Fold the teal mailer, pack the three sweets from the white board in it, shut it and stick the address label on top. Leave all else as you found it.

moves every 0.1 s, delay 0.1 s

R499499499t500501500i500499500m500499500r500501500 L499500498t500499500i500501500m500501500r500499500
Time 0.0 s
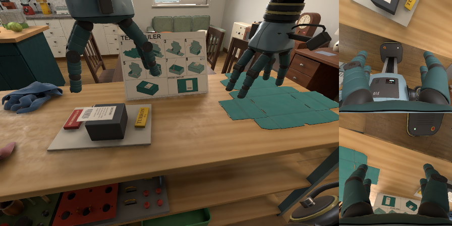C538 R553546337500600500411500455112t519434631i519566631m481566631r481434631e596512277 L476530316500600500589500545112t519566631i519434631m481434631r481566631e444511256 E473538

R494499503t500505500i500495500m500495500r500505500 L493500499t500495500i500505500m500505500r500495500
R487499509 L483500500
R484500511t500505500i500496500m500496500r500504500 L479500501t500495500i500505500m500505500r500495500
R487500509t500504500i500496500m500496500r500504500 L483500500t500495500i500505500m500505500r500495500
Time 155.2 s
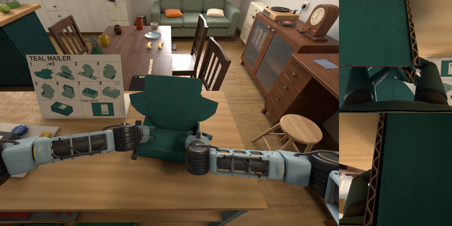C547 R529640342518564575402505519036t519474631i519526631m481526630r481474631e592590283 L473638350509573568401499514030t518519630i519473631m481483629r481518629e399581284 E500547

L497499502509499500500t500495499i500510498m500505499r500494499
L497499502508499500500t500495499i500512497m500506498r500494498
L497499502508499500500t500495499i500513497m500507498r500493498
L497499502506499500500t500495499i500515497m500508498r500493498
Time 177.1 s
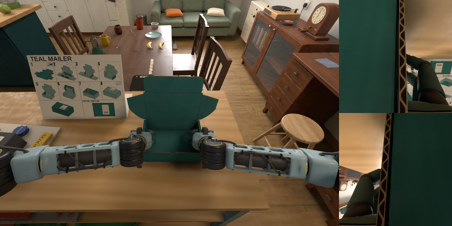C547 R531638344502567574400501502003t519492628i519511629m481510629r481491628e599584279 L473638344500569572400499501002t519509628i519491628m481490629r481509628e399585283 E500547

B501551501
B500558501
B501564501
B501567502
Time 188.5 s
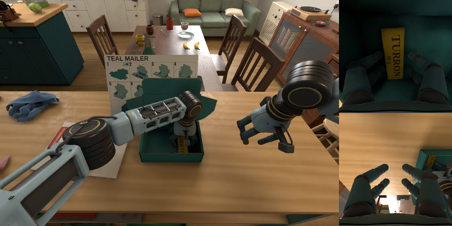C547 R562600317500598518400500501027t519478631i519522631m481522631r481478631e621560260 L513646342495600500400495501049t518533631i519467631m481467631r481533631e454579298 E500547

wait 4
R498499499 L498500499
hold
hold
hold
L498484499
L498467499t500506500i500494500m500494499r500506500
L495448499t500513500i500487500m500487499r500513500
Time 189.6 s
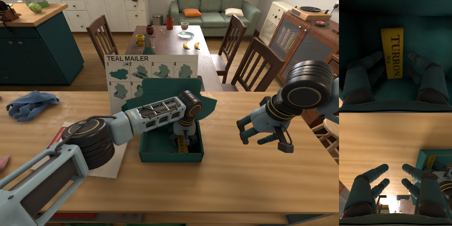C547 R562600317500598518400500501027t519478631i519522631m481522631r481478631e621560260 L513644342495600500400495501049t518533631i519467631m481467631r481533631e454579298 E500547

R498499499 L488440497m500488500
L464449495i500491500
L439462493e435491504
L417475493499501499500e419495498
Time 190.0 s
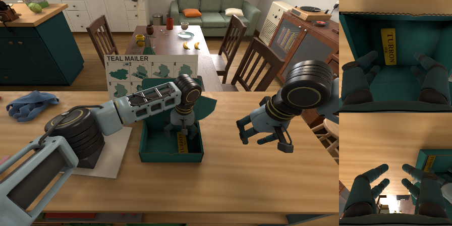C547 R562600317500598518400500501027t519478631i519522631m481522631r481478631e620560261 L505627341495600501400495501074t518545631i519455631m481455631r481545631e441573301 E500547

L407483494e414495489
L403487495
L403490497499502500500
L403492500499502500500
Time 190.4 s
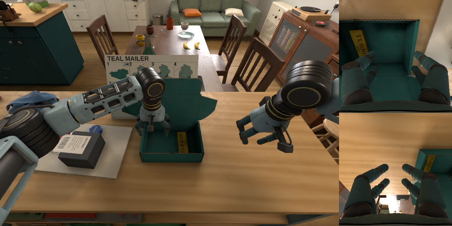C547 R562600317500598518400500501027t519478631i519522631m481522631r481478631e621560260 L481622340497600501400497502075t518546631i519454631m481455631r481546631e422572299 E500547

L403493503
L403494506499502500500
L402495509
L403496512499502499500
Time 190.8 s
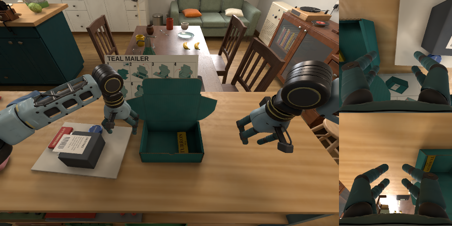C547 R562600317500598518400500501027t519478631i519522631m481522631r481478631e621560260 L448620342498600500400498505075t518546631i519454631m481455631r481546631e397570286 E500547

L403496513e467487471
L404497514
L404497514500501500500
L405500514
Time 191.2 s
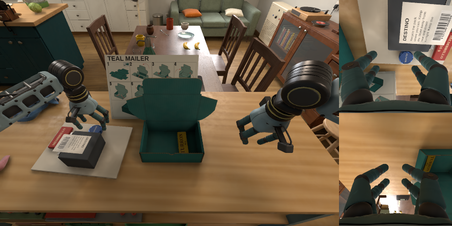C547 R562600317500598518400500501027t519478631i519522631m481522631r481478631e621560260 L422619347499600500400499506075t518546631i519454631m481455631r481546631e389567279 E500547

L405504513501502500500
L406511510501502500500
L411517507
L434515503
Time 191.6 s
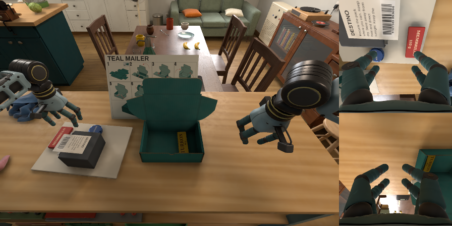C547 R562600317500598518400500501027t519478631i519522631m481522631r481478631e621560261 L390622352501600500400501508075t518546631i519454631m481455631r481546631e385566275 E500547

L461510500
hold
L496501499500500501500
hold
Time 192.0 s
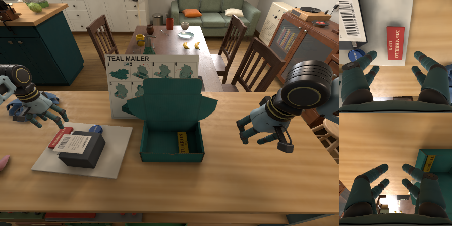C547 R562600317500598518400500501027t519478631i519522631m481522631r481478631e621560261 L380624352500600500400500508075t518546631i519454631m481455631r481546631e386566275 E500547

hold
hold
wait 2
R502500499 L502499499
hold
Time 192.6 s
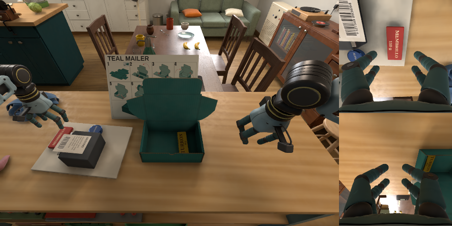C547 R562600317500598518400500501027t519478631i519522631m481522631r481478631e621560261 L380624352500600500400500508075t518546631i519454631m481455631r481546631e386566276 E500547

R502500499 L502499499
hold
hold
L501499499
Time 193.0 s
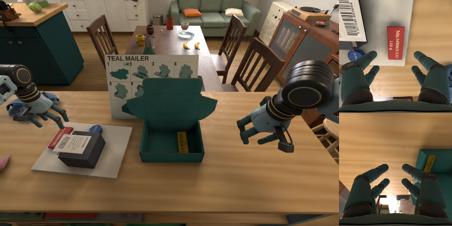C547 R562600317500598518400500501027t519478631i519522631m481522631r481478631e621560260 L381624352500600500400500508075t518546631i519454631m481455631r481546631e386566276 E500547

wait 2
L501517499t500496500i500506500m500505500r500494500
L500534498500501500500t500486500i500521499m500520499r500479499
L500546498t500494500i500510500m500509500r500491500
L500547498t500502500i500497500m500497500r500503500e508514504
L500540498e507511504
